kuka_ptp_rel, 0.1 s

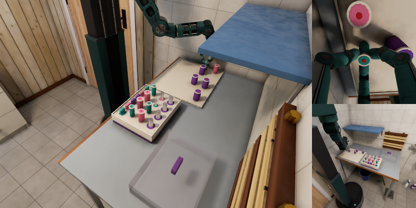R joints -38 26 71 15 -61 156, 470 333 908, 0 0 -100, -52 -86 0, 16, tips 0 -16 151, 14 8 151, -14 8 151. Torso joints 794. Base. Camera 776 -705 1468, -41 60 -68, 81 59 4

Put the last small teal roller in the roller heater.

PTP_REL {A1 0.01, A2 0.01, A3 2.20, A4 -0.28, A5 -2.14, A6 0.62}
GRIP(1.0)
